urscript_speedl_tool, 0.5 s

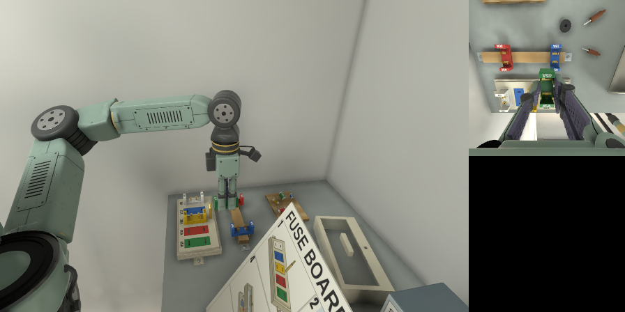R -15 406 529, 0 100 0, 19 0 -98, 23. Base. Camera 524, 1 46 89, 100 -2 0

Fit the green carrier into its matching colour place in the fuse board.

speedl(in_tool([-0.139, 0.070, 0.036, 0.00, 0.01, 0.00]), a=5)
rq_move(254)
set_base([0.000, 0.000, 0.000])
